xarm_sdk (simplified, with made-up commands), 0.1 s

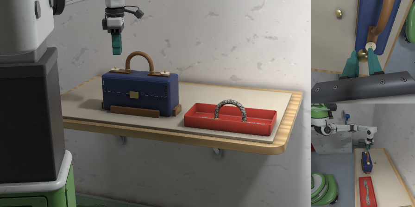R 750 -175 221, 1 0 -100, -100 9 -1, 24. Base. Camera -962 -239 595, 95 -4 -32, -5 -100 -3
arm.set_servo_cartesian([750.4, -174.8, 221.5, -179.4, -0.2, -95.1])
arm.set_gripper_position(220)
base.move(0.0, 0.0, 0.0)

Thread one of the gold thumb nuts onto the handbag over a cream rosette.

arm.set_servo_cartesian([731.2, -165.5, 225.7, -180.1, 0.0, -93.9])
arm.set_gripper_position(1)
